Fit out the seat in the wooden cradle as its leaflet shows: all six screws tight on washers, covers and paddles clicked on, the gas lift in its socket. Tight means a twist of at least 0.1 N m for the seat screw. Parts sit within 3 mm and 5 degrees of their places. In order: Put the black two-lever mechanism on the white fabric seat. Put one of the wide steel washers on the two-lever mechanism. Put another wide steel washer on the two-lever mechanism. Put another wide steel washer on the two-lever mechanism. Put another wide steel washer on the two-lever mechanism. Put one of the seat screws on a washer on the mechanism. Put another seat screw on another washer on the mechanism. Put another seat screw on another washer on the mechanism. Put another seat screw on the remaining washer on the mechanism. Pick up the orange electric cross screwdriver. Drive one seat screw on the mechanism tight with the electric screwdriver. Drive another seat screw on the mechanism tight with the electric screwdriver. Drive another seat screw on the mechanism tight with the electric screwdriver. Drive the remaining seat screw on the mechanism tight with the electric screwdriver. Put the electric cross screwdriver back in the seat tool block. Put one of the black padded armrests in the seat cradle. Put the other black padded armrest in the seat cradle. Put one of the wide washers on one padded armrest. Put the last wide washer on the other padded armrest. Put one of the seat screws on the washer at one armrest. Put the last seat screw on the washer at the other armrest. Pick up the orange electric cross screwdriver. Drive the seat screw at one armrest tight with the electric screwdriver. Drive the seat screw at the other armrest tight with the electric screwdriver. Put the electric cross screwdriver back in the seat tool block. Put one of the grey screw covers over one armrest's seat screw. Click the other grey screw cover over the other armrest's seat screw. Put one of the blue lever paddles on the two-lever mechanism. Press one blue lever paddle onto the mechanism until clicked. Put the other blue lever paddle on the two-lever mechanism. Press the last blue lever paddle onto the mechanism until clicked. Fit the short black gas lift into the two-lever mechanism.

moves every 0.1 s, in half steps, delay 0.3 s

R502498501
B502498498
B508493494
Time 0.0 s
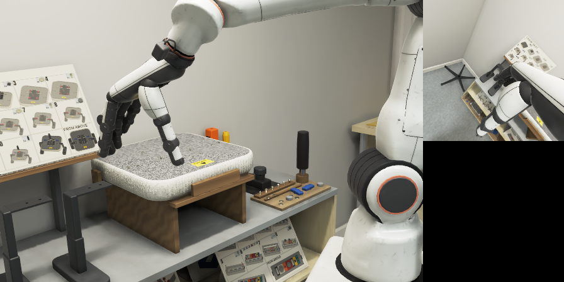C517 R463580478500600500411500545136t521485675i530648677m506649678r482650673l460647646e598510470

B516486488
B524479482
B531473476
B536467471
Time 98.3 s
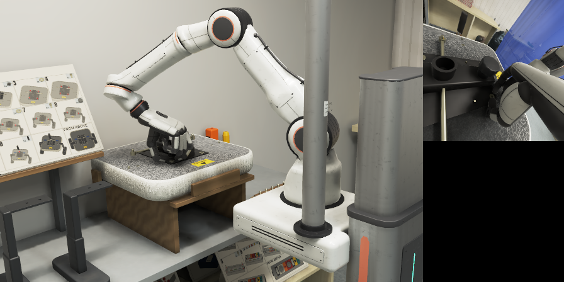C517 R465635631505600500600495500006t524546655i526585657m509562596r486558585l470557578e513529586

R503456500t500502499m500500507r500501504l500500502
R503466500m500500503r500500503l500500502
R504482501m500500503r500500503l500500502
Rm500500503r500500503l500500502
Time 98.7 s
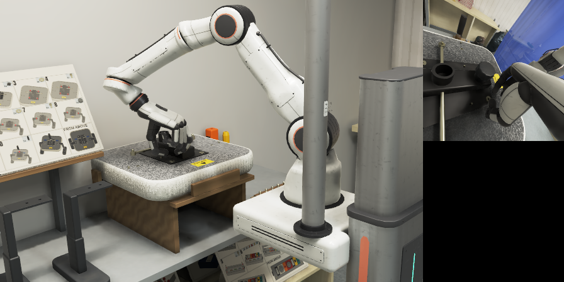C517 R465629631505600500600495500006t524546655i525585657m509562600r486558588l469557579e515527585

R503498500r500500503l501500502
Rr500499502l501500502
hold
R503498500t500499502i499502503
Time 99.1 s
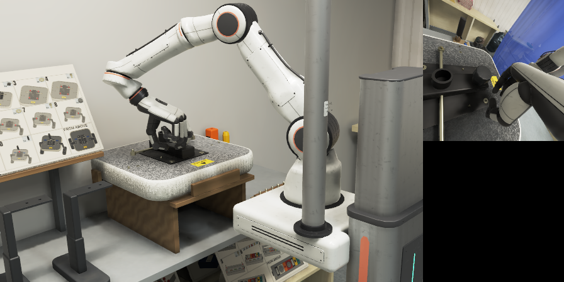C517 R465626631505600500600495500004t524548654i525586657m509561605r486559593l469556582e516526585

Rt500490511i497515514
Rt500470521i496538521
Rt500453520i496552515l500499501
Rt501455510i500543504r500499501
Rt498469500
Rt497485497i501507498l501500501
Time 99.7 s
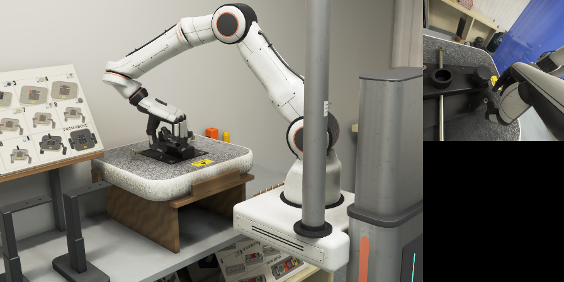C517 R465626631505600500600495500039t524527672i521615677m509562605r486558593l470556583e516526585

Rt497492498
Rt499496499
Ri500501500
hold
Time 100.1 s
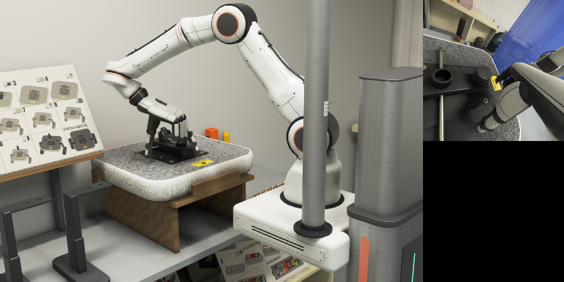C517 R465626631505600500600495500096t522487676i521647677m509562605r486557594l470555585e516526585

hold
R513492499t500505501i500495501
R526486501t500511501i500491501
R549474503t500512501i500488501
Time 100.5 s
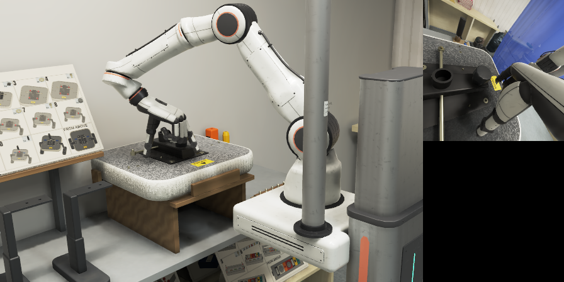C517 R465626631505600500600495500099t521484675i521647677m509562605r486557594l470556585e516526585

R568464504t500513500i500490499
R584456506t500512500i500490499
R595452508t500512500i500489500
R600454518t500513500i500487500
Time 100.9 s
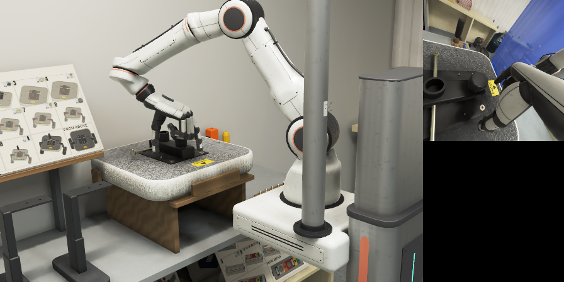C517 R474621632504600500600496500077t521498677i521633678m509562605r486557594l470556585e524521583

R598458528t500512500i500487500
R594464540t500511500i500488500
R592472551500502497500t500510500i500488500
R585486563498508496500t500510500i500488500
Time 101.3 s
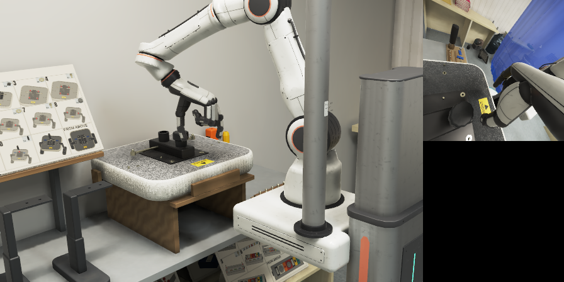C517 R492612635503600500600497501057t521512677i521619678m509562605r486557594l470556585e537514579

R579500576498514496500t500509500i500488500
R573514584495522497500t500509500i500488500
R566526586491528499500t500510500i500488500
R557540585491530499500t500510500i500488500
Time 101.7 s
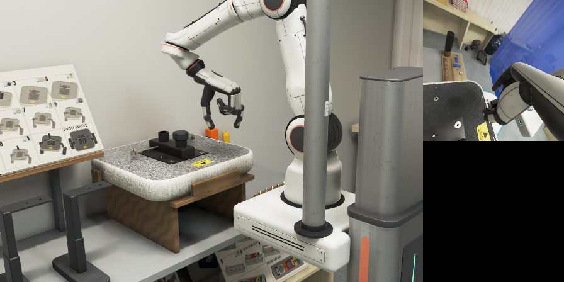C517 R512608649503600498600497495034t521527677i522602678m509562605r486557594l470556585e547512579

R554552583491530499500t500511500i500495500
R548564574492528501500t500511500i500495500
R544572569493528503500t500500499i500497499r500500499
R539580559495528504500t500502499i501491499m500500498r500501497l500500497
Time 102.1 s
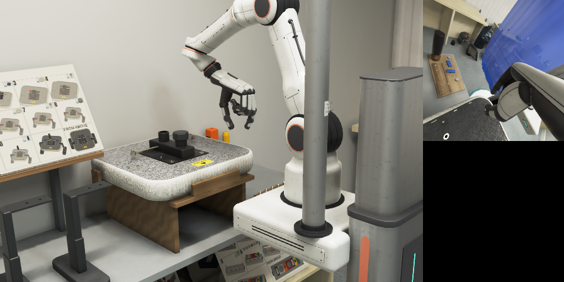C517 R525616667502599489596495474015t521539677i522589678m509562605r486557594l470556585e542518596

R535586554494530505500t500503500i500499500m500500501r500501500l500500499
R533590550494530505500t500503501r500500501l500500501
R531592546494528505500t500503501
R529594543495528507500t500501500i500499500m500500499r499500500l501500500
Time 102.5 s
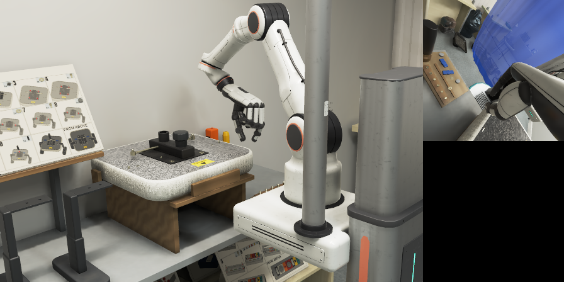C517 R532633681497598482588495454007t521544676i522583678m509562604r486557592l470556583e541531616

R528596540495530507500t500502500i500501500m499500500l501500500
R527598539497530508500i500501500
R525598537496528509500
R521588532497526508500
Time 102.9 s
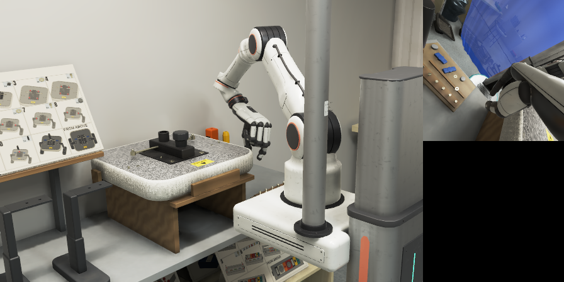C517 R538654690489597477576493435005t522546677i522584678m509562605r486557594l470556584e544548633

R520576527500522507500
R514552518501516506500
R509530511502510504500
R501512506
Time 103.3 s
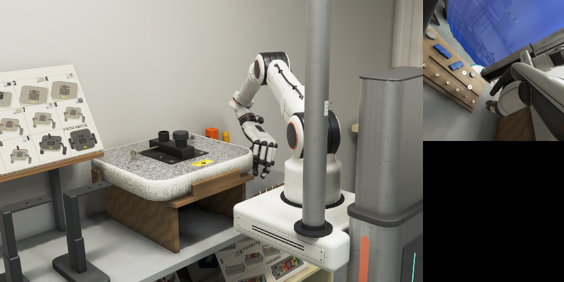C517 R542671697481595476564493423005t522547677i522585678m508562606r485557594l470556585e547564643

R500504500
R498498499502500501500
hold
R501498498
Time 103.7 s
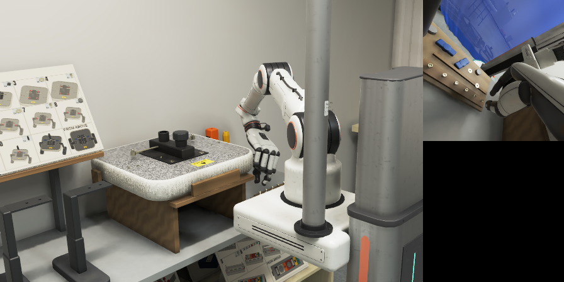C517 R543678699477595477559495419005t522547677i522585678m508562606r485557594l470556585e550573646

hold
hold
R498498496
hold
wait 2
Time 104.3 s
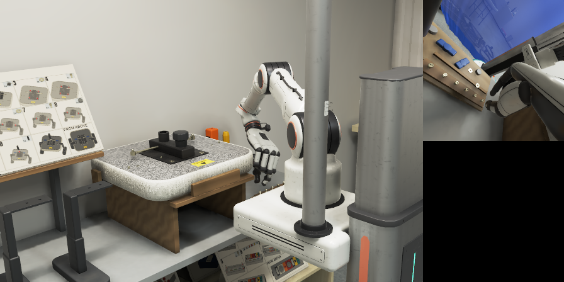C517 R543678700477595477559495419005t522547677i522585678m508562606r485557594l470556585e551572646

R500510497
R500524497
R498536496
R498540499
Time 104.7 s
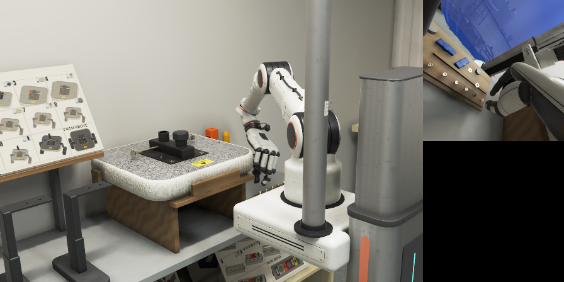C517 R543678699477595477559495419005t522547677i522585678m508562606r485557594l470556585e550573646

R500534497
R501520498
R501506498
R501500498
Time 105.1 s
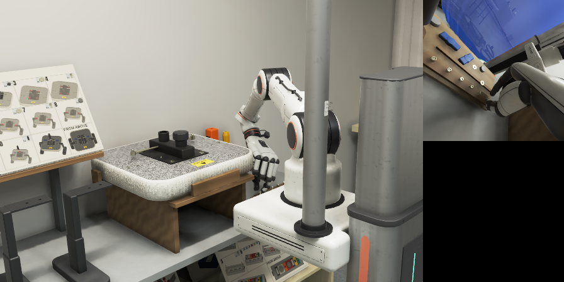C517 R543687699477594477559494419005t522547677i522585678m508562606r485557594l470556585e550579648

hold
hold
Rt500506500i500496500
hold
Rt500506500i500496500
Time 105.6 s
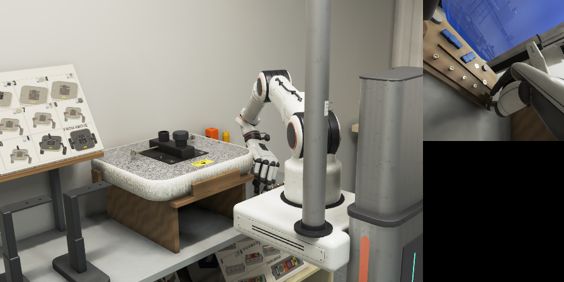C517 R543688699477595477559495419005t522547677i522585678m508562606r485557594l470556585e550579648

Rt500505500i501495500
Rt500503499i500497499m501500499l500500499
Rt501505498i501495498m501500496r500500496l500500497
Rm501499495l501500496
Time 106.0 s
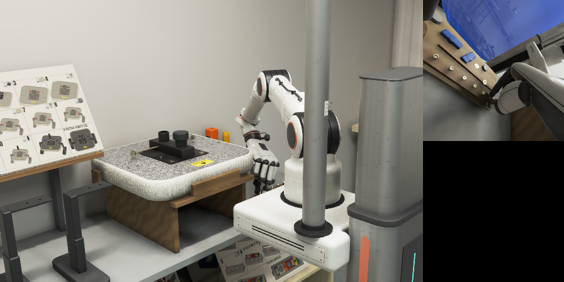C517 R543688699477595477559495419000t521553677i523582679m508562606r485557594l470556585e550579648

Rt501507498i501494499m500500495r500500496l501501496
Rm500500495r500500496l501501496
Rm500500495r500501496
Rm500500496r500501496l500501497
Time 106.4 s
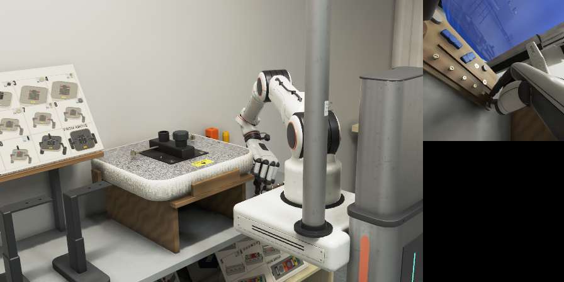C517 R543688699477595477559495419000t521553677i523581678m509561602r486557590l470556581e550579648

R498494499m500501497
R500484497m500501498r500502498l500501498
R500474497
R501468498
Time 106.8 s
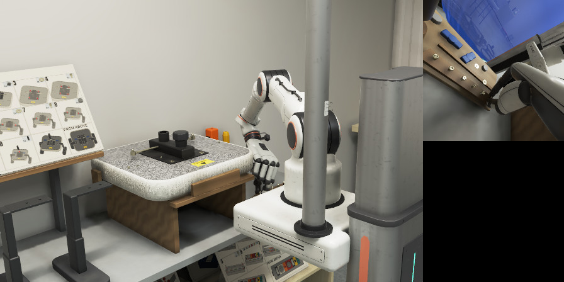C517 R543688699477595477559495419000t522553677i523581679m509562596r486558586l469557577e550579648

R500456497498506499500
R495438497498514499500
R487418494498524499500
R478406489498532499500
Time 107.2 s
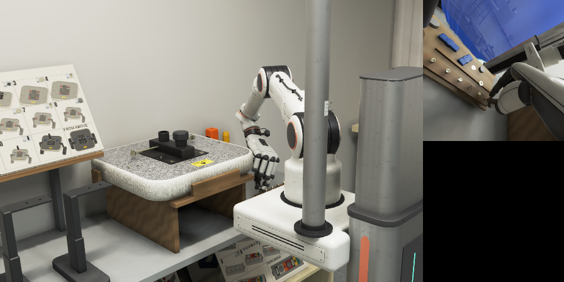C517 R543681699477595478557495418000t522553677i523581679m509563595r486559584l469558576e550574647

R469400488497534500500
R462398485497536500500
R454400482496536499500
R448402480494536501500
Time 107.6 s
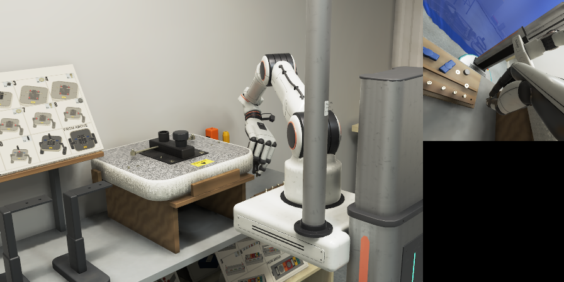C517 R538662698473595483539495408000t522553677i523581679m509563595r486559584l469558576e553563643

R443406479496536502500
R442410478496536502500
R439412476496534502500
R434414472496530502500
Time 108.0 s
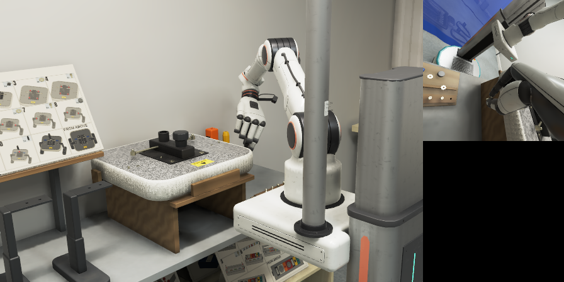C517 R529643695470595489515493401000t522553677i523581679m509563595r486559584l469558576e553553638

R428420471496520502500
R422428471
R413444475499502502500
R403462478
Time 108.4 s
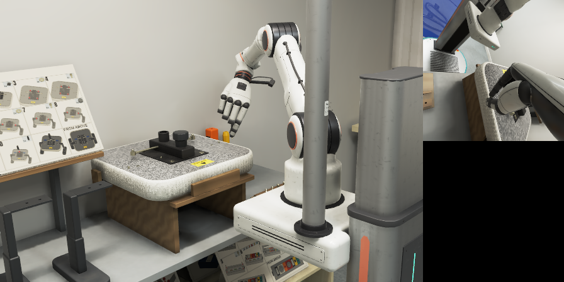C517 R515624690468595495492492401000t522553677i523581679m509563595r486559584l469558576e552541630

R395482482
R395500489
R396514495
R396520497
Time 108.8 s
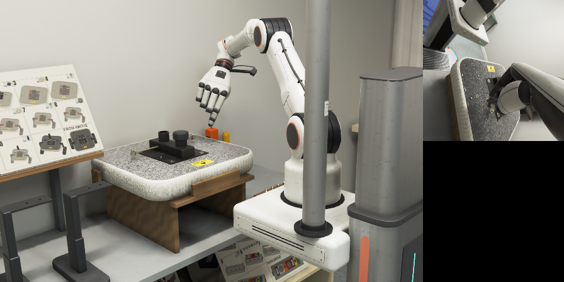C517 R492613685468595494490491401000t522553677i523581679m509563595r486559584l469558576e544539625

R404526500
R420528502
R444528502
R473524500
